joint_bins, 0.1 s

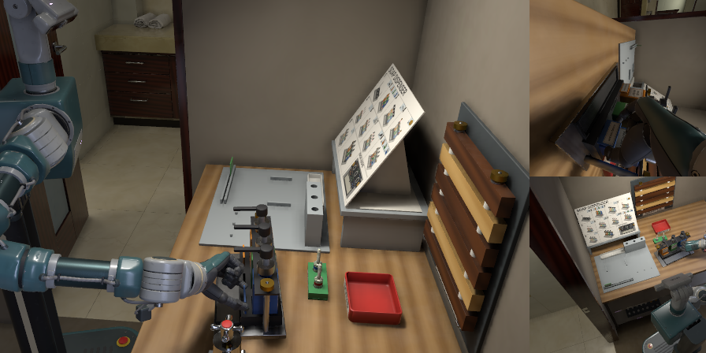R joints 115 104 -127 98 139 -42 -135, 473 -455 67, 77 -9 -63, 13 99 1, 30, tips 15 15 124, 15 76 125, 6 44 67, -10 41 60, -22 41 54. Torso joints 655. Base. Camera 357 -1204 750, 18 86 -47, 98 -19 2

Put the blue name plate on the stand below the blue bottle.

128 128 127 128 129 129 127 41 128 128 128 128 128 128 128 128 128 128 128 128 128 128 128 128 128 128 128
